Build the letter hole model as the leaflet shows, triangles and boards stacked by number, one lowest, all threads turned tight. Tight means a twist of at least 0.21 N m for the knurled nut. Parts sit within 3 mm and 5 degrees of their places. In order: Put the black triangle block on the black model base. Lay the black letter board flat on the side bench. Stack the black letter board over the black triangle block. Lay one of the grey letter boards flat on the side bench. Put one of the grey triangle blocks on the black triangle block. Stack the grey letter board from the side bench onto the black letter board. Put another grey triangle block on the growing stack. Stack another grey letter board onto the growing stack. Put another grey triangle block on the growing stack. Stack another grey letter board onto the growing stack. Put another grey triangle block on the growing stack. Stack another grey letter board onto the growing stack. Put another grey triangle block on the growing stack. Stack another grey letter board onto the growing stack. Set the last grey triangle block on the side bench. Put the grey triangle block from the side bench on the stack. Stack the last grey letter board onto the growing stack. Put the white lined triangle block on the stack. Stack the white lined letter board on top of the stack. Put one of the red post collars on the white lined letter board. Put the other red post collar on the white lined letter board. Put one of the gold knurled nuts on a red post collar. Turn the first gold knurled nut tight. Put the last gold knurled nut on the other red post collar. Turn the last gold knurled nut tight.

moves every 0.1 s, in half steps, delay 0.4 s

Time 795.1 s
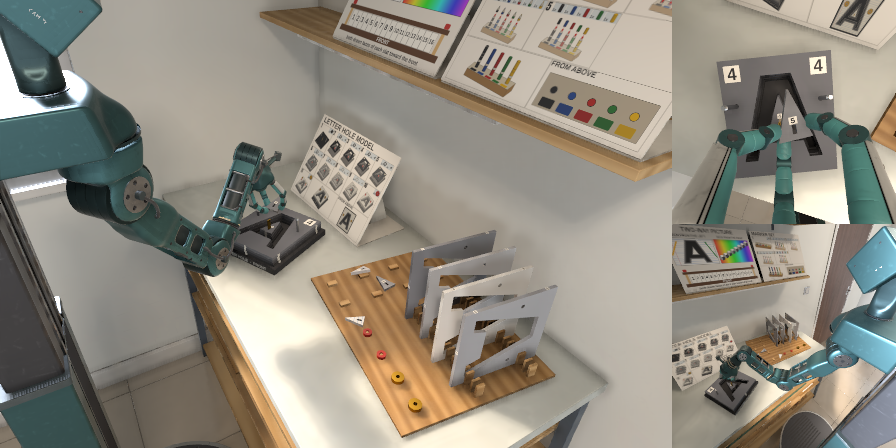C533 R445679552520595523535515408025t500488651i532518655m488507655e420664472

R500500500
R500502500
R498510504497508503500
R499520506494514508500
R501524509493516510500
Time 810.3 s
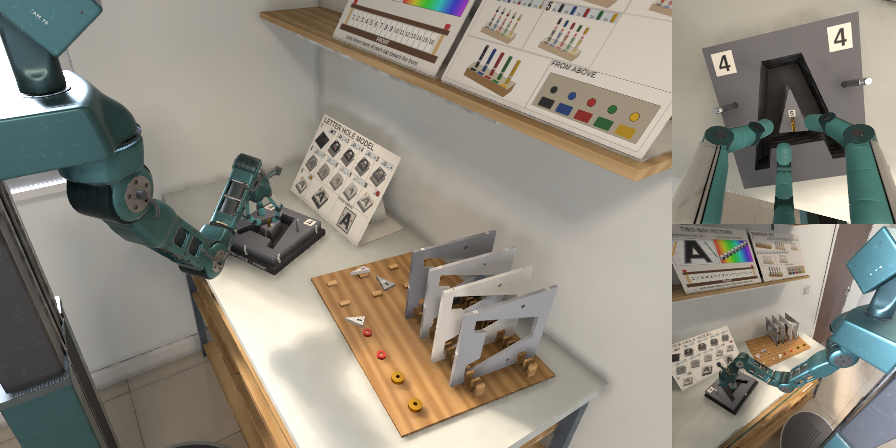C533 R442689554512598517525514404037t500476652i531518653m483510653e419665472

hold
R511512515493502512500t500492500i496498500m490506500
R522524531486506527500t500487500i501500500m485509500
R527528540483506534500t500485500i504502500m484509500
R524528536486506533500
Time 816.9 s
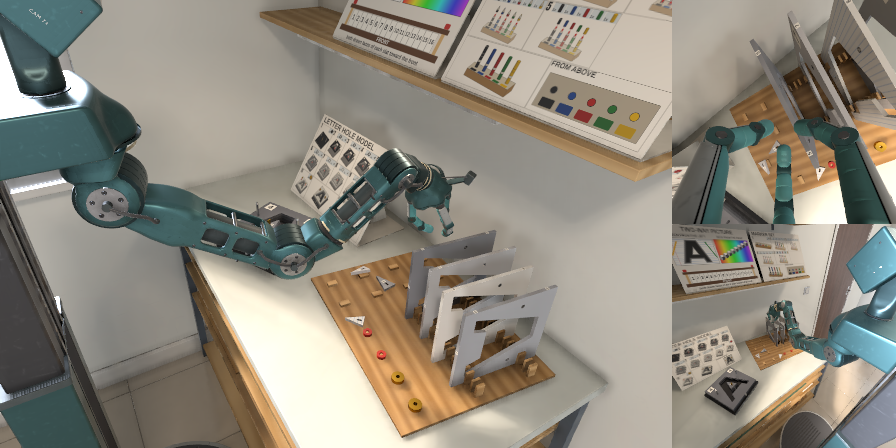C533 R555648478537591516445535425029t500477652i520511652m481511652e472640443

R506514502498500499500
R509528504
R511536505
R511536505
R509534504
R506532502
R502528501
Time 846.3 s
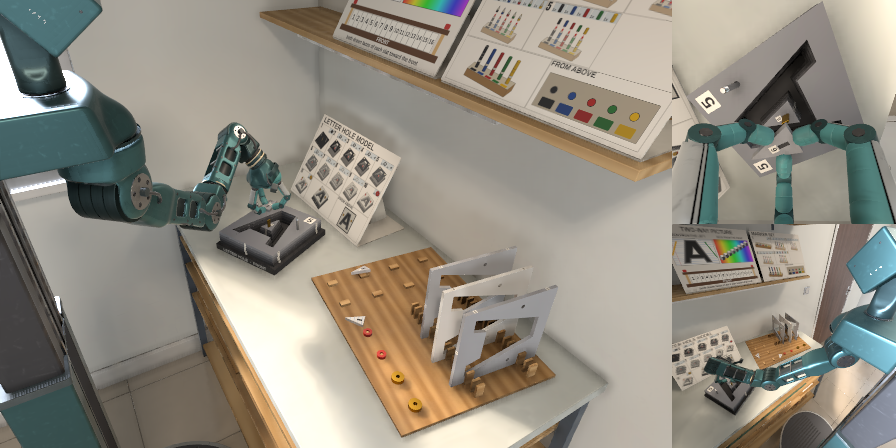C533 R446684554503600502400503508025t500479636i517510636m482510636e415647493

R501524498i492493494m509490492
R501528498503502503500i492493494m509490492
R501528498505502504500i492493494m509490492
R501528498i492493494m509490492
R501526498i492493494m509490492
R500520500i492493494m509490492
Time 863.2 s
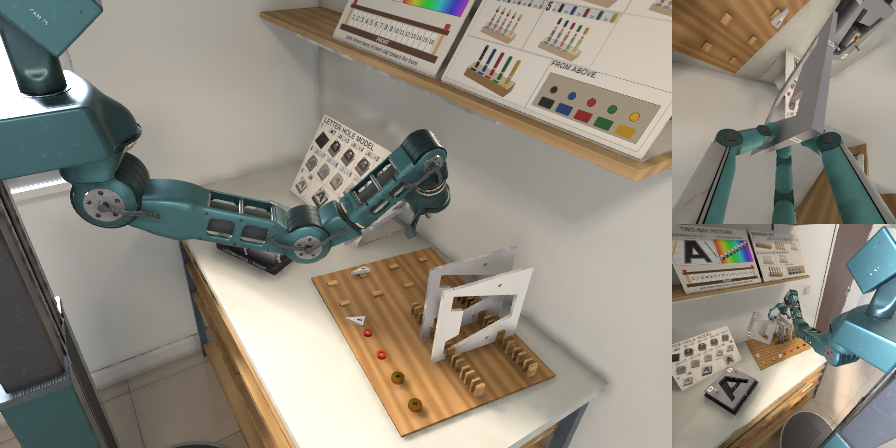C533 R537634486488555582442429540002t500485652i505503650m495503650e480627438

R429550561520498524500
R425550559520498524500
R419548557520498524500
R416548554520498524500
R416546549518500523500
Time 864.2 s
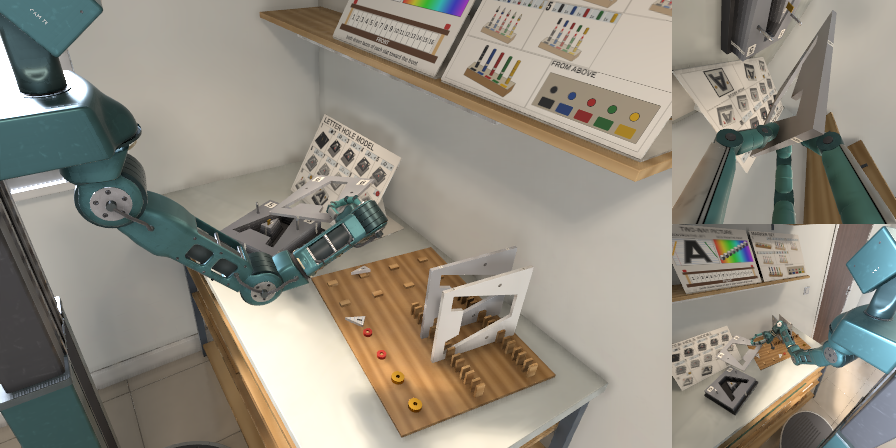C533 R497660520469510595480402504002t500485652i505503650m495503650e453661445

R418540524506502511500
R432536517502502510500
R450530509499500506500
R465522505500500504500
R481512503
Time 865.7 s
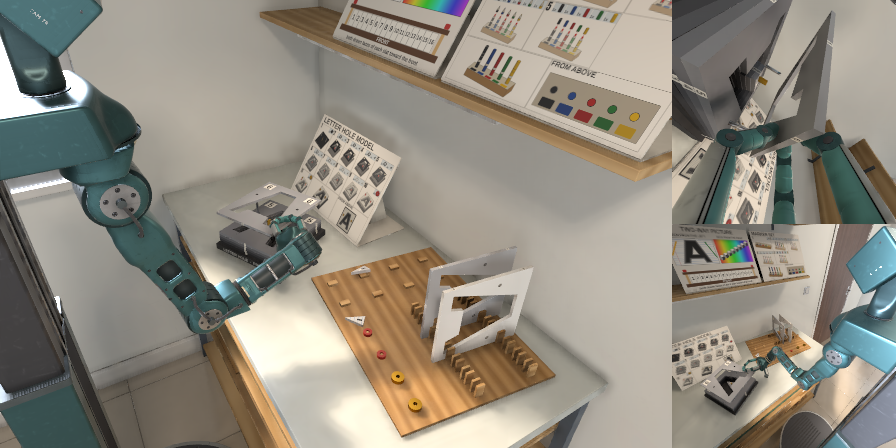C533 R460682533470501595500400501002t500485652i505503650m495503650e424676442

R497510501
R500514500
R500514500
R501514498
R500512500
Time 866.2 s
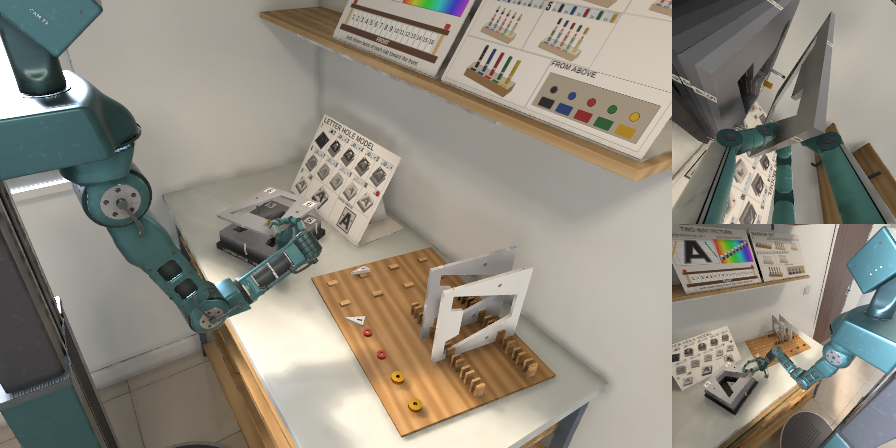C533 R460683533469502595500400502002t500485652i505503650m495503650e424676442

R500512500502500501500
hold
hold
hold
R500504500
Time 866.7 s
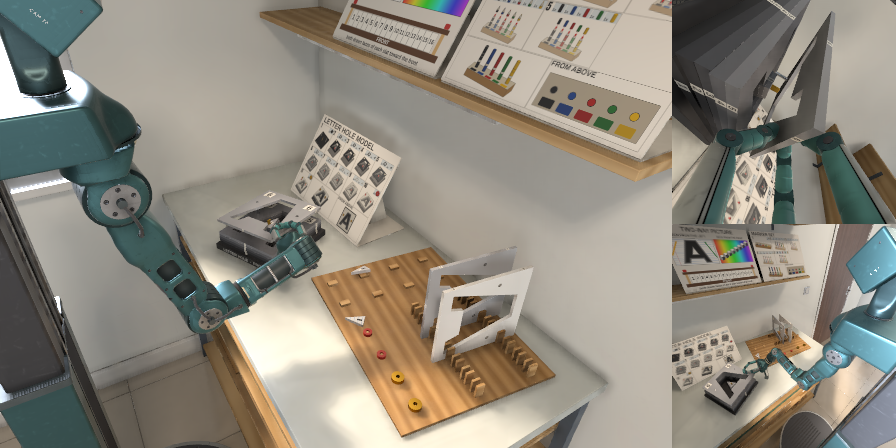C533 R460686533469502595500400502002t500485652i505503650m495503650e424676442

R498510499
hold
hold
hold
Rt500498500i499499496m502499495
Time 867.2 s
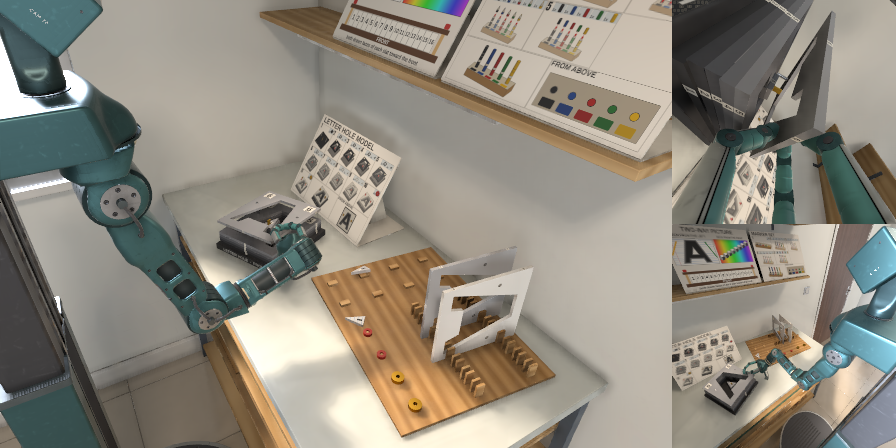C533 R460688533469502595500400502002t500485652i505503650m495503650e423676441

Rt500497501i509505500m491505500
Rt500496500
Rt500499500i510506501m491505499
Rt500500499i513507502m490506500
R499504502500500500500t500501500i507504502m492504502
Rt500502500i502501501m497502503
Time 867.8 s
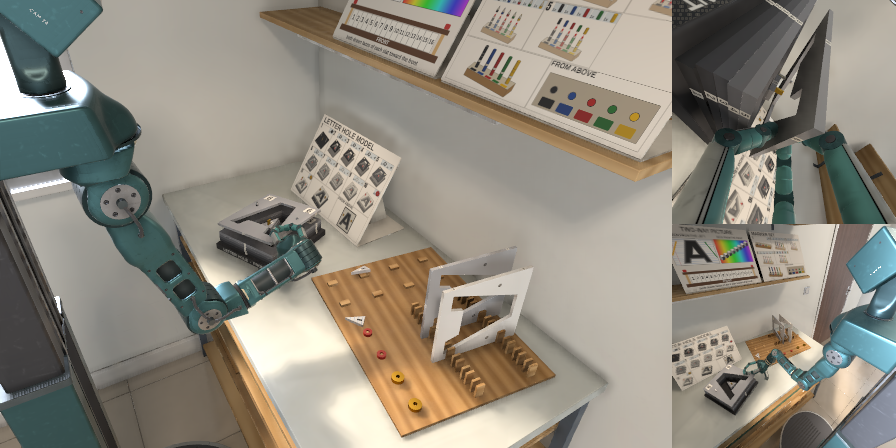C533 R460688533469502595500400502009t500483653i509505649m491505649e423676441

Rt500501501
Ri498499500m502499501
Rt500499501
Rt500498501
Rt500497501
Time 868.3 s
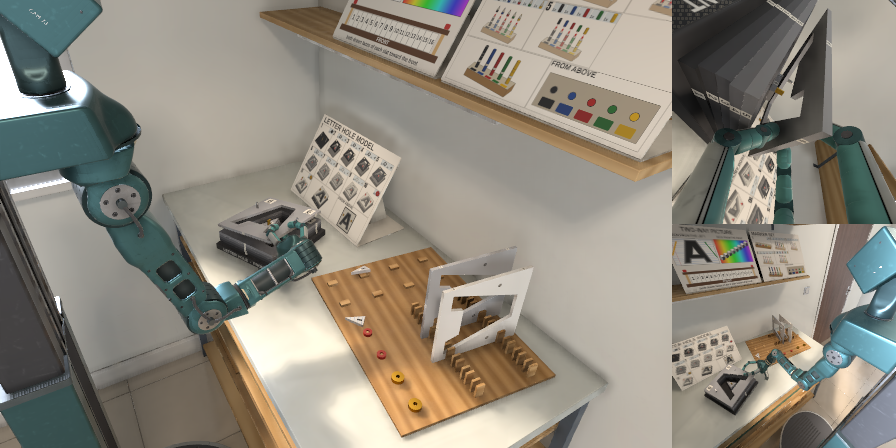C533 R460689533469502595500400502025t500485652i521512651m480512651e423676441

R498498499t500497500
R493500491t500497499
R485502483498500499500
R488504486488500497500t500500499
R493506497479500493500t500501500
R497506503475500492500t500502500
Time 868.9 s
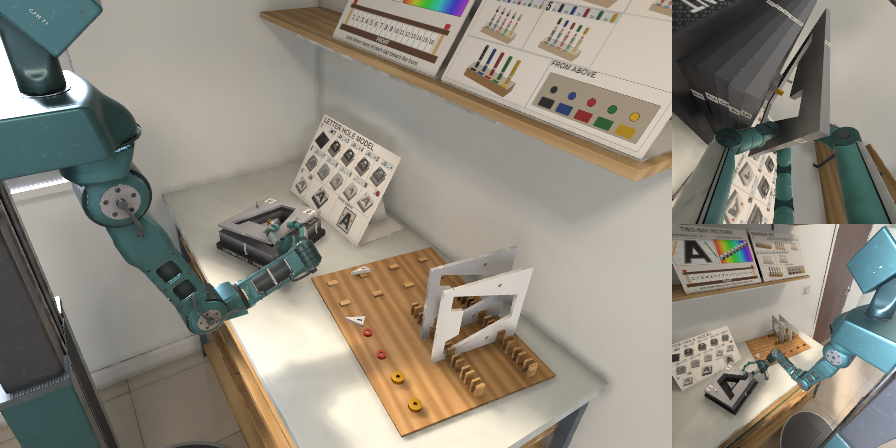C533 R459689532469502595500400502024t500483653i519511651m482511652e423677441

R498504504473500493500t500502501
R501504503473500493500t500502502
R501504503473500491500t500501502
R498502504475500492500t500500501
R499502502477500492500t500499499
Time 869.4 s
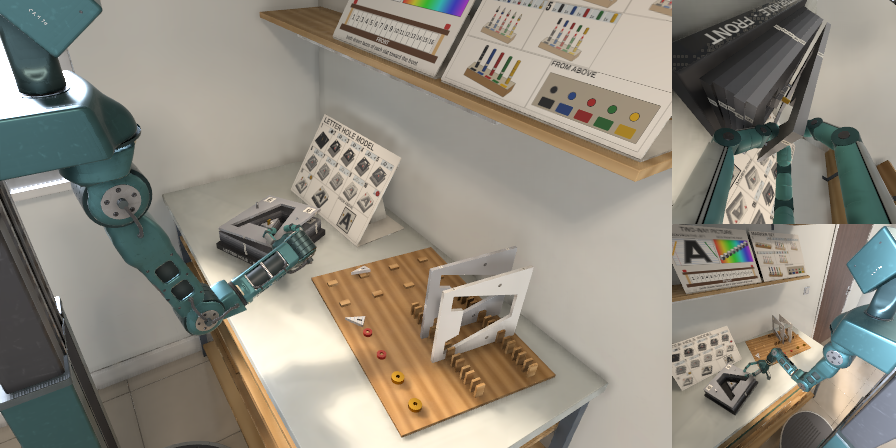C533 R457690531470518594495402517022t500485652i519511651m482511652e422677441

R504502491484500496500t500499498m500500499
R508502477t500499496
R509500469t500499496
R510496465t500500497
R514488456t500501500m500500501
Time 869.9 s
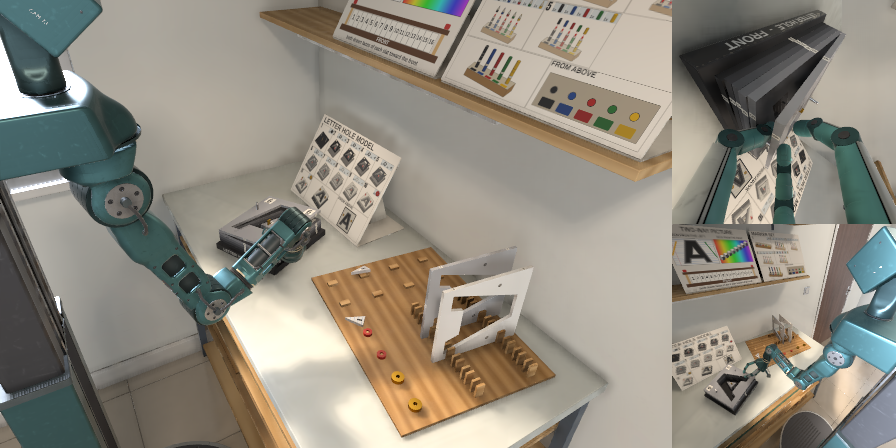C533 R457692531472541587487409539023t500484653i519511651m482511652e425675446

R515480450t500502503
R510484465
Ri500500501
hold
hold
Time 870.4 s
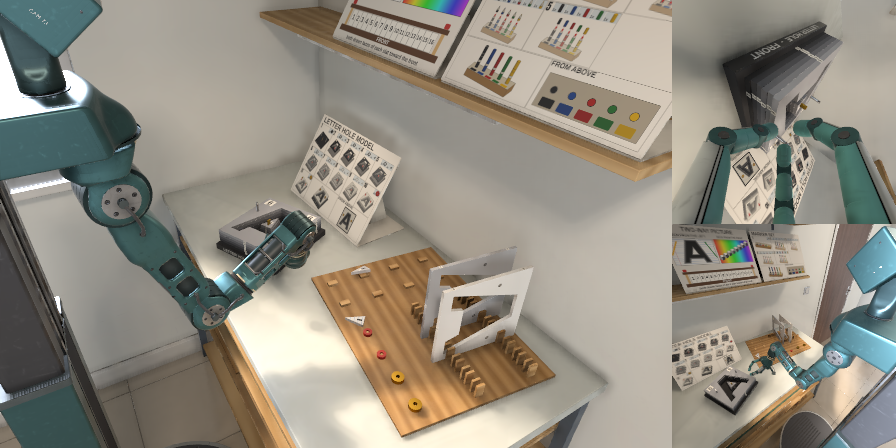C533 R461690521472542586487409540023t500483650i519511651m482511652e425675443

Rt500499500
hold
R509494504500504500500
R525484513500512504500
R537478520501518507500
R542478520501520507500
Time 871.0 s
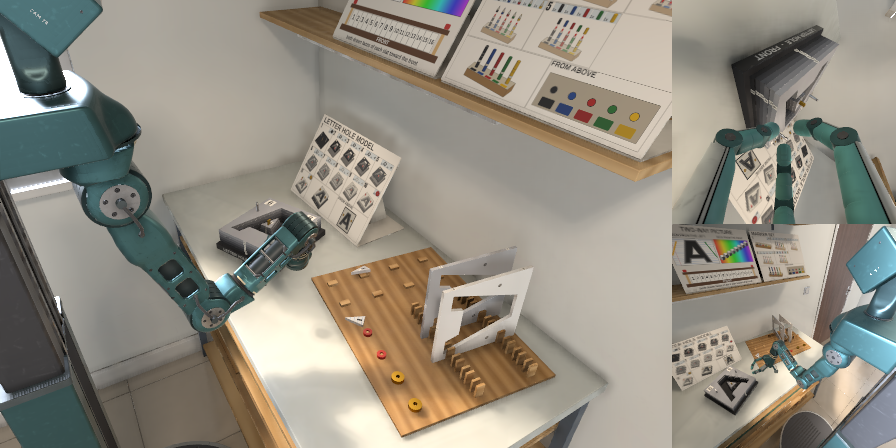C533 R462689518472542586487409540023t500485653i519511652m482511652e425676442

R542476520501522507500
R542476520501522509500
R541476517499522508500
R543476516499524508500
R543478516501524509500
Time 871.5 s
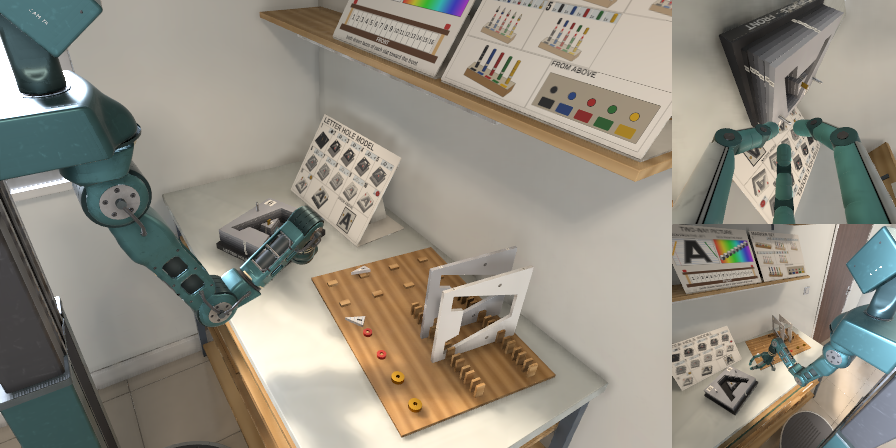C533 R470684522482540590497409540023t500484653i519511652m482511652e430673445

R541476517501522509500
R541474515501522509500
R541476515500524511500
R542474513502524512500
R542474513502524512500
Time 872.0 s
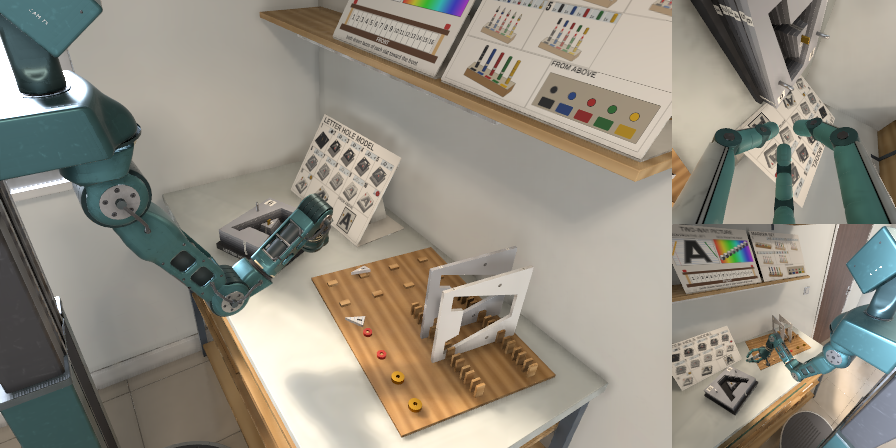C533 R480679527497540592512409540023t500484653i519511652m482511652e436670449

R542474513500524511500
R540472513500524511500
R541470511500524511500
R541472511502524512500
R541470511502526512500
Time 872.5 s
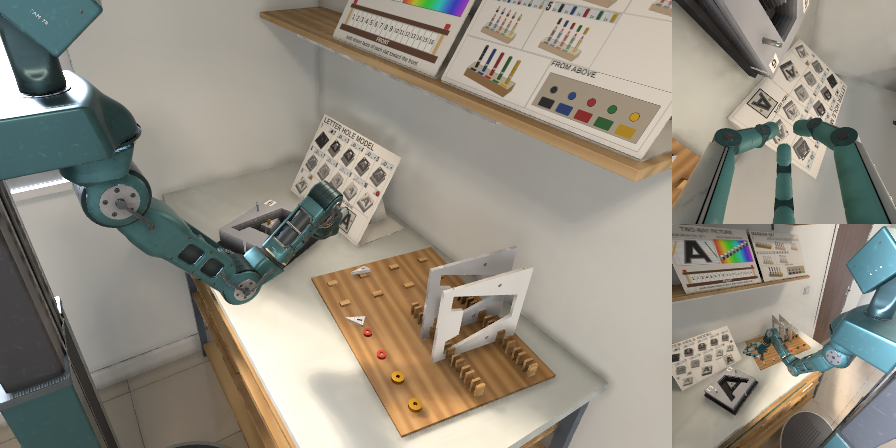C533 R493671531514540591531411534023t500484653i519511652m482511652e443664454

R540470508502526512500
R540468508501526513500
R540468508501526513500
R536470507502526512500
R533474505501522509500
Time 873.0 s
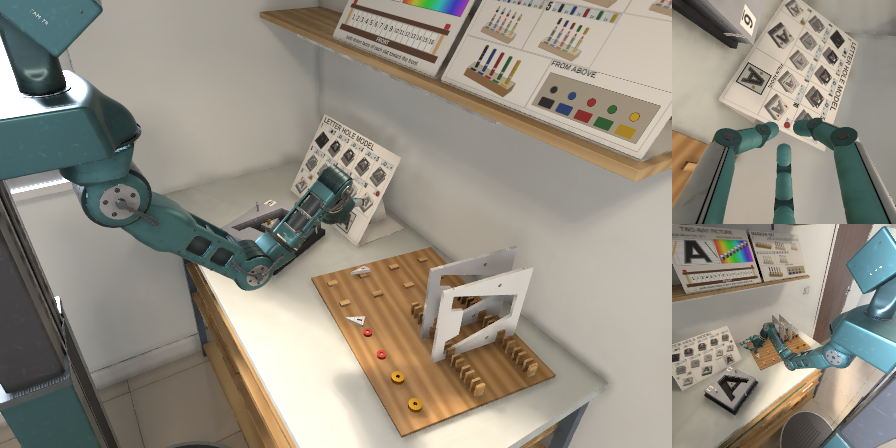C533 R504664534529542586545415526023t500484653i519511652m482511652e448659458

R528476505501520509500
R526474505502520510500
R524476504502520510500
R523474501501520509500
R517482501501514507500
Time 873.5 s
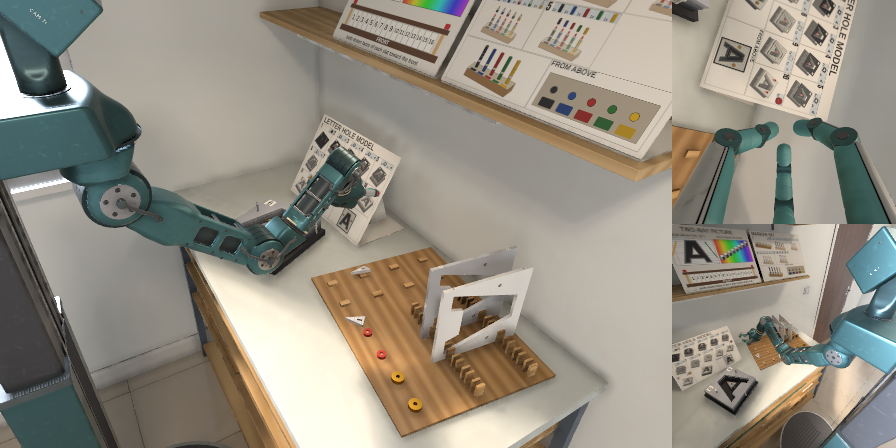C533 R515656536544546577560421512023t500484653i519511652m482511652e455651463

R509490499
R503498499500502500500
hold
hold
R500504500
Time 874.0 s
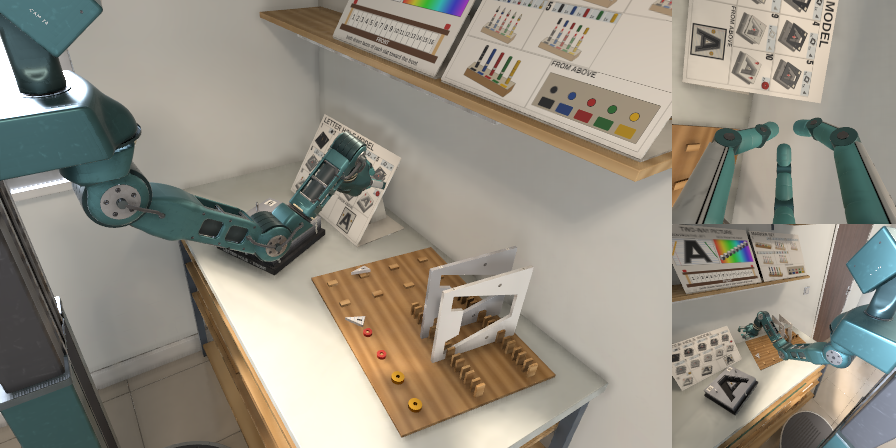C533 R521650537552548570567426502023t500484653i519511652m482511652e458646465

R500514500e500514500
R500528500e502530501
R500542500e500542500
R500550500e498546499
R500554500e497548497
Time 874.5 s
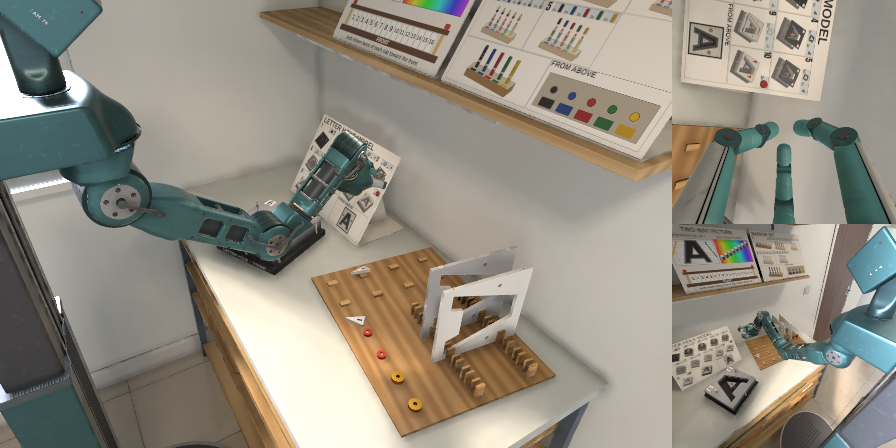C533 R521650537553548570567426501023t500484653i519511652m482511652e458647465

R500546500e498544499
R500540500e500540500
R500538500e500538500
R500538500e500538500
R500536500e502538501
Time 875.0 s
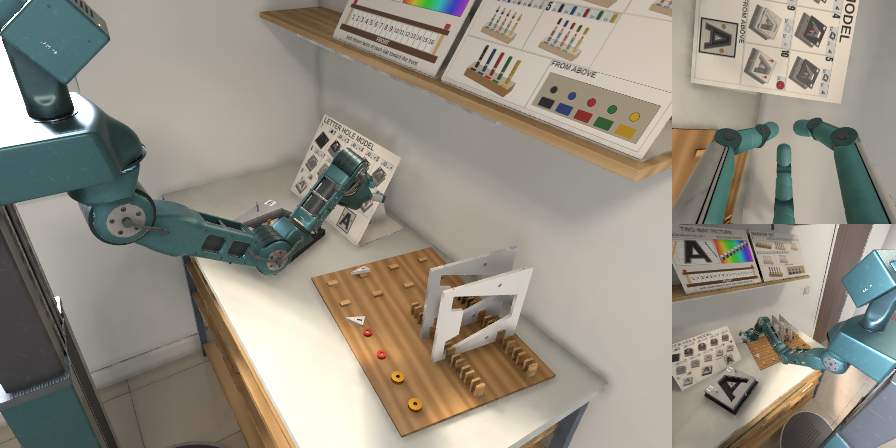C533 R521662537552548570567426501023t500484653i519511652m482511652e457657465

R500538500e502540501
R500540500e500542500
R500536500e502540501
R500524500e504532502
R500510500
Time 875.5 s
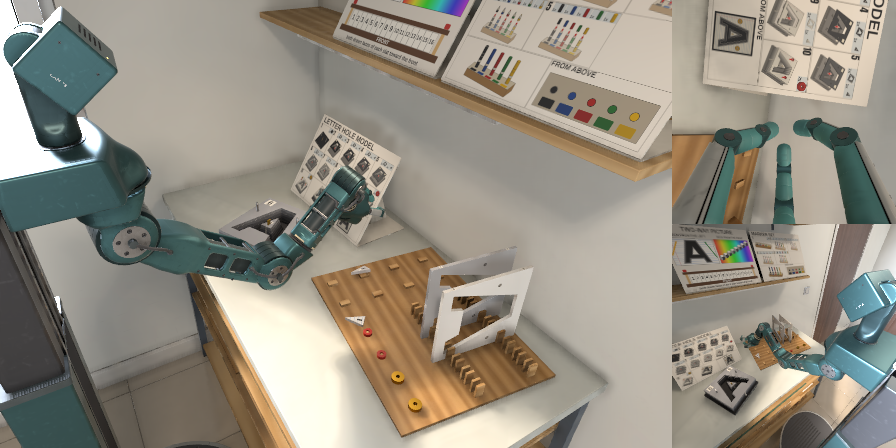C533 R521672537553548570567426501023t500484653i519511652m482511652e457667465

hold
hold
hold
hold
Ri501500500m499501500
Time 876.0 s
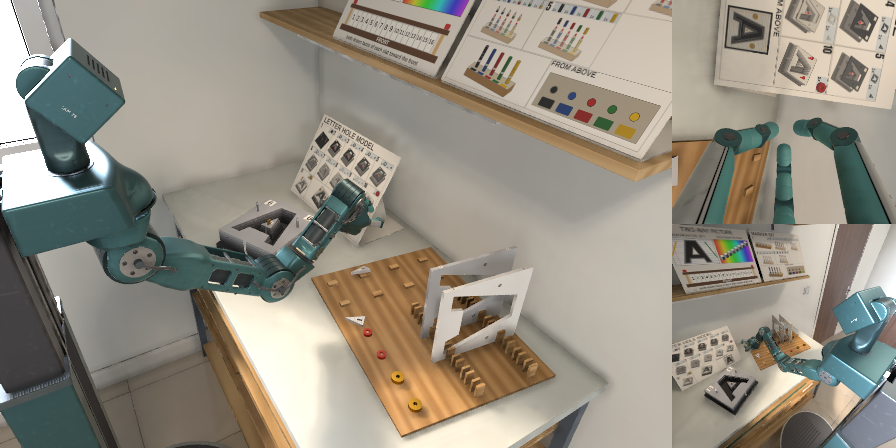C533 R521680537553548570567426501023t500484653i519511652m482511652e458676465

R500500500t500489504i509505504m490506504
Rt500471506i527516506m472516506
Rt500452504i541524503m464521504
Rt500447497i536521499m462522499
Rt500466496i530518494m469518494
Rt500480495
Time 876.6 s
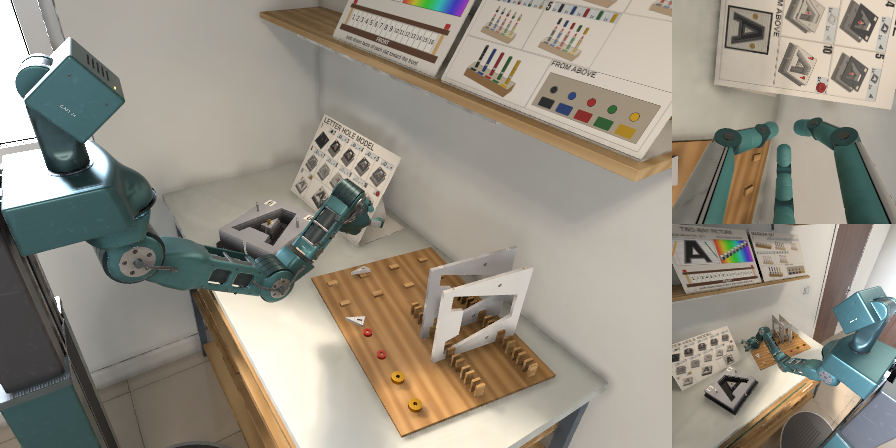C533 R521680537553548570567426501028t500481654i521512653m479512653e458676465

hold
Rt500495498
hold
hold
R503508497500510511500t500506500i498499500m503498500
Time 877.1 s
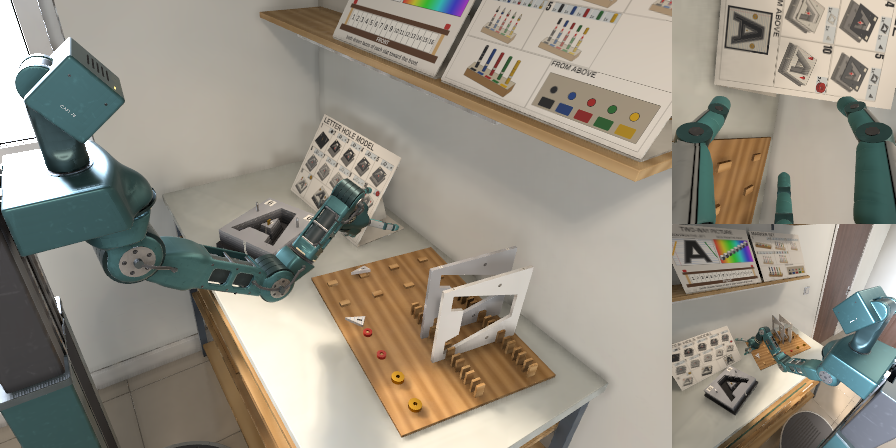C533 R521680537553548570567426501146t500419654i571541653m429541653e458676465

R508514497497520523500t500512500i493496500m508495500
R509518495495526526500t500511500i490494500m510494500
R507518494495526526500t500509500i491495500m510494500
R505518493496526524500t500506500i491495500m510494500
R505516493494526524500t500505500i491495500m510494500
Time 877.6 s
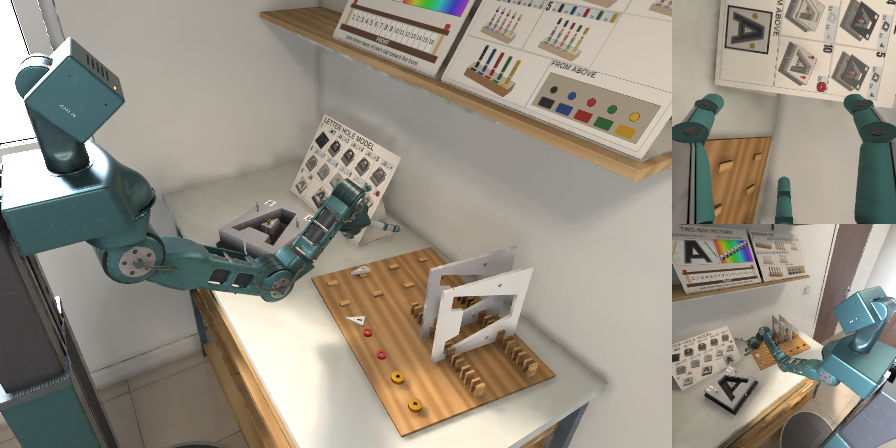C533 R522681536553550569569428499148t500417653i572542653m428541653e458676465

R502516490494526524500t500505500i491495500m510494500
R500514489494526525500t500506500i491495500m510494500
R500516489492526525500t500507500i491495500m510494500
R500516489492526523500t500508500i491495500m510494500
R497516486491528522500t500508500i490494500m510494497
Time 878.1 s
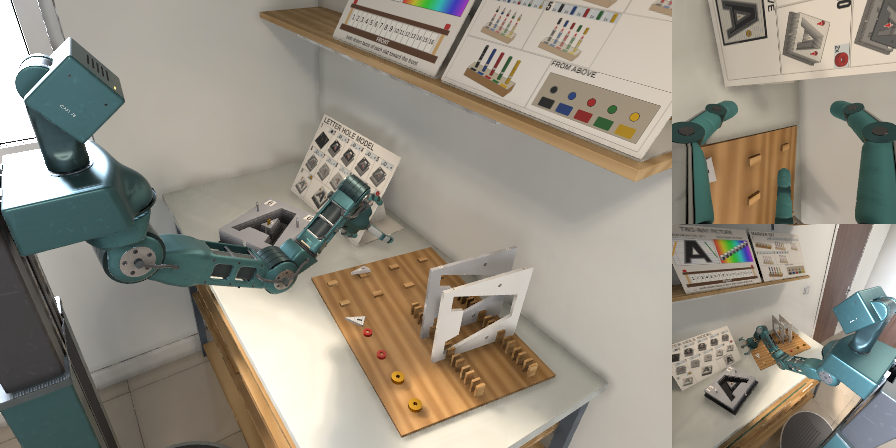C533 R524686535554566553582446484116t500432653i557533653m444532653e460671468

R494514484490528524500t500508499i490494497m510494492
R492512483490528524500t500508500i490494493m510494488
R492514483490528524500t500509500i490494488m509495487
R492512483488528523500t500512494i490495486m504498493
R488510482486528522500t500512490i497498494m503498496
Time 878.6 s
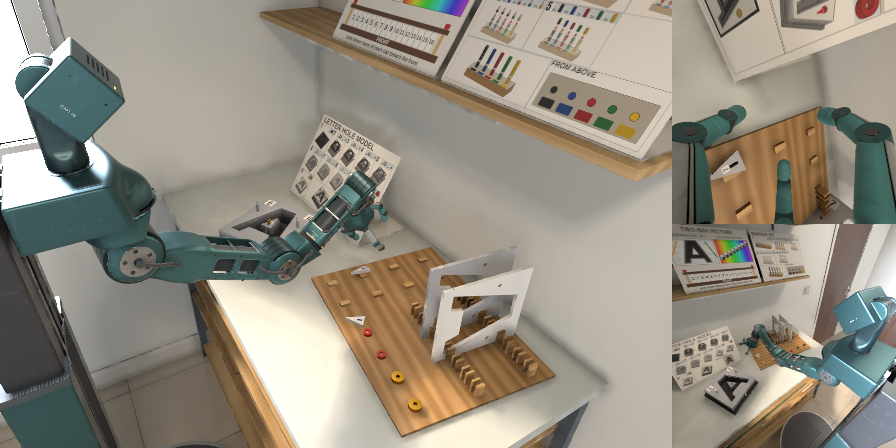C533 R523691531549580534586463465086t500443653i544525653m460523652e462666470

R489508480487530521500t500511486i497498495
R487510479487530521500t500510493i497498498m504498498
R488508482490526519500t500512499i487493492m512493493
R490506483490522518500t500498501i500500499m499500500
R490506483489522515500t500498496i503502501
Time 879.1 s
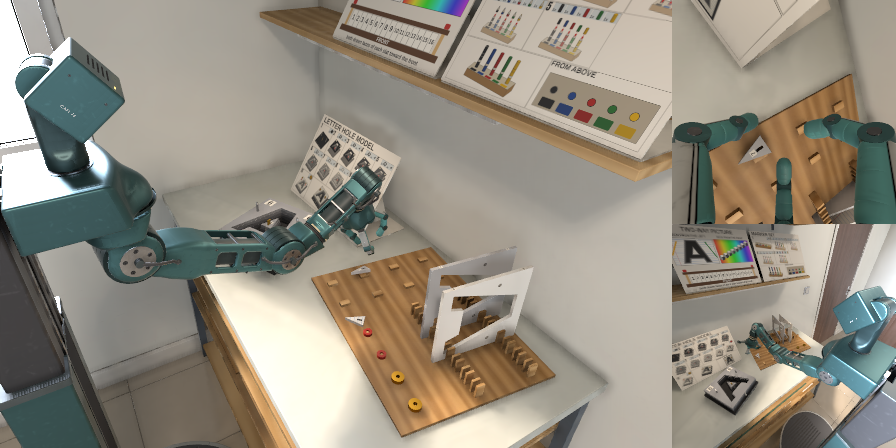C533 R520694525534593511580477444053t500462645i529517639m472516637e465659473

R489506485488522512500t500497495
R487506486490522513500
R487502486490520513500
R493502491494512508500
R497500497497504503500
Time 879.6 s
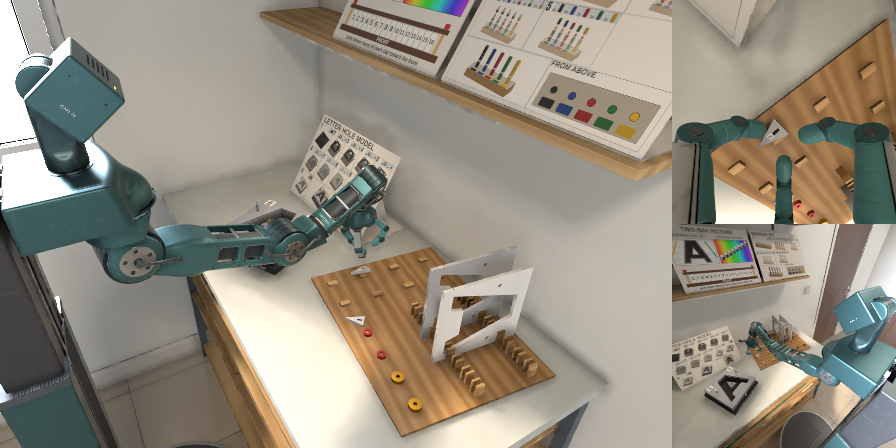C533 R517697519519598494568482429045t500468639i526515636m474515636e466655473

hold
R500500500500500500500
R500504500
R502518496500502500500
R504532495500506500500
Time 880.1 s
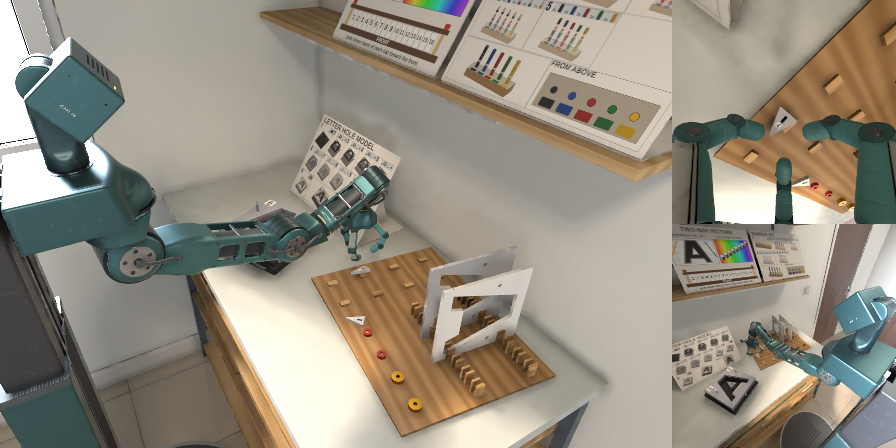C533 R514697517511598486561482422047t500468636i527516636m473516637e467653474

R505540493500506500500
R505540493500506500500
R504538495
R502534494
R502528494501500498500
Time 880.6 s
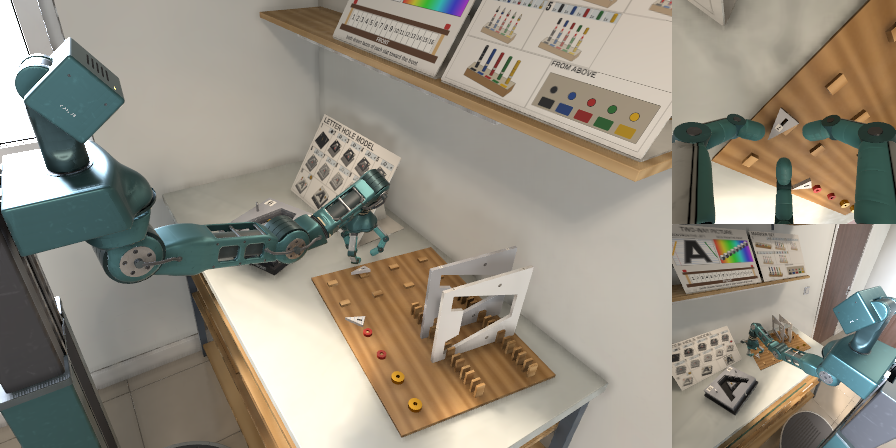C533 R515701516510598486559482421047t500468636i527516636m473516637e467655473

R503522497
R503512499
R501504498
hold
hold
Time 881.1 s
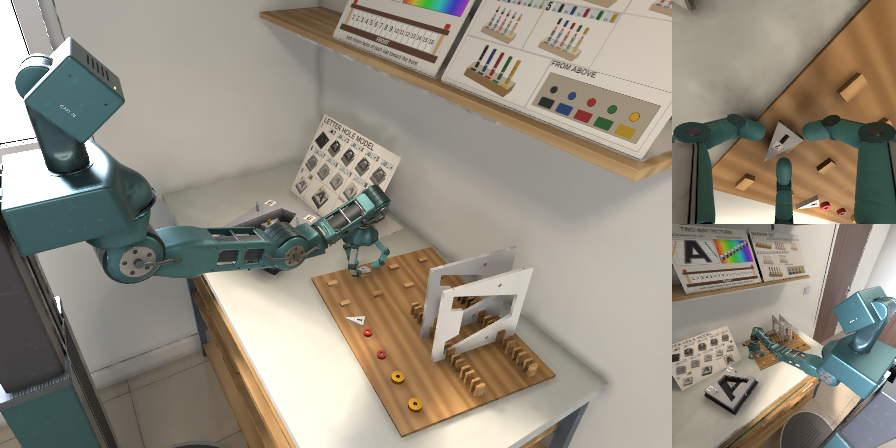C533 R516711515510598485557482420047t500468636i527516636m473516637e466658471

hold
Rt500504500i496498500m504498500
hold
Ri496498500
R499504502t500505500i496498500m504498500
